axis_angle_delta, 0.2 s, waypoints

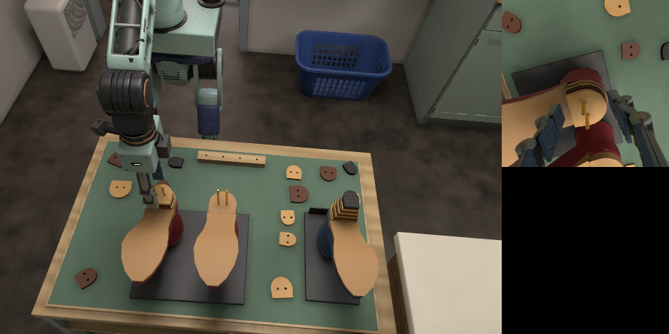R 620 98 224, 0 0 -100, -100 -3 0, 61. Base. Camera 1050 302 932, -58 0 -82, -6 100 5

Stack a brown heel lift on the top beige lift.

position: -0.9 -2.9 1.1; rotation: 0.00 0.00 1.00 6.1
base: 0.0 0.0 0.0
